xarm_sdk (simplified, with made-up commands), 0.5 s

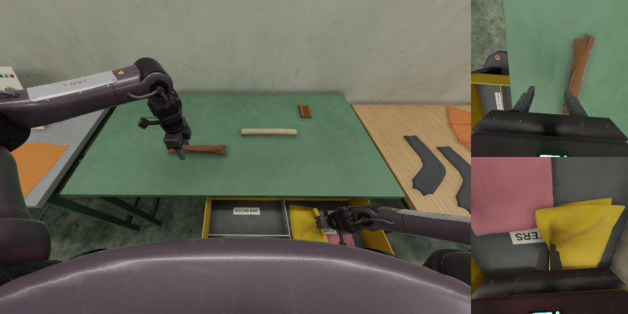R 273 -392 717, 14 0 -99, 0 100 0, 3. L 488 197 1003, 0 1 -100, 100 -2 0, 60. Base. Head 0 56. Camera 126 -1 1492, 56 0 -83, 0 -100 0
right.set_servo_cartesian([272.9, -392.4, 716.6, 179.8, 8.0, 179.8])
right.set_gripper_position(25)
left.set_servo_cartesian([487.6, 197.3, 1002.5, -179.8, -0.3, 88.8])
left.set_gripper_position(462)
base.move(0.0, 0.0, 0.0)
head.move(-0.1, 56.1)

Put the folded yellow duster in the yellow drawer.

right.set_servo_cartesian([273.0, -394.7, 709.8, 179.9, 8.0, 179.7])
right.set_gripper_position(0)
left.set_servo_cartesian([487.5, 197.5, 1002.5, -179.8, -0.3, 88.8])
base.move(-0.1, 0.0, 0.0)
